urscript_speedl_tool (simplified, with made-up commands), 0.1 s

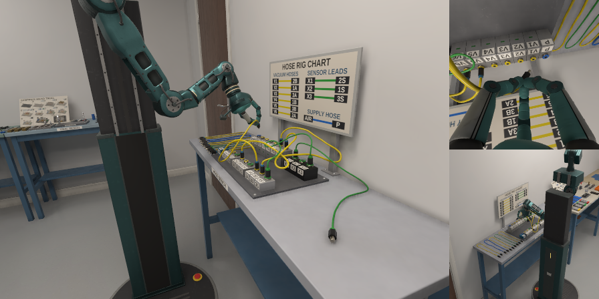R 121 185 974, 57 75 34, 11 -48 87, 1, tips 0 -10 152, 6 4 150, -8 5 152. Base. Camera 1230, -2 30 95, 100 6 0

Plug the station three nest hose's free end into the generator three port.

speedl(in_tool([-0.030, 0.001, -0.011, 0.26, 0.13, -0.62]), a=5)
rq_move(255)
set_thumb([0.000, 0.022, -0.016])
set_index([-0.035, -0.025, -0.014])
set_middle([0.030, -0.015, -0.022])
set_base([0.000, 0.000, 0.00])
